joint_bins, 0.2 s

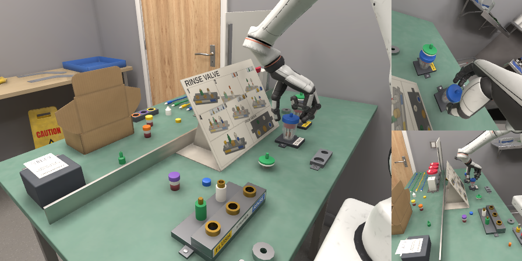R joints 34 28 95 -62 89 100, 439 -410 100, 2 -1 -100, -81 -58 -1, 68, tips 21 22 177, 34 111 178, 9 111 178, -14 58 93, -30 55 84. Torso joints 515. Base. Camera 129 447 452, 60 -68 -42, -76 -65 -3

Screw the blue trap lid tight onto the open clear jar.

130 102 166 125 63 103 127 128 128 128 128 128 128 128 128 128 128 128 128 128 128 128 128 128 128 128
